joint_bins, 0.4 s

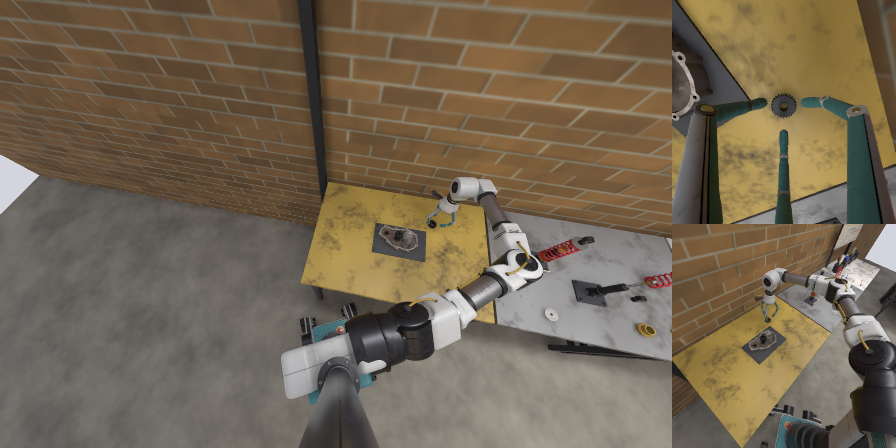R joints 43 83 -50 68 -92 79 -108, 443 -654 49, 1 0 -100, 4 -100 0, 59, tips 0 -36 199, 31 18 199, -31 18 199. Torso joints 347. Base. Camera 71 -30 1071, 43 -11 -90, -27 -96 -1

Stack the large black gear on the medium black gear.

125 126 127 125 128 124 127 87 128 128 128 128 128 128 128 128 128 128 128 128 128
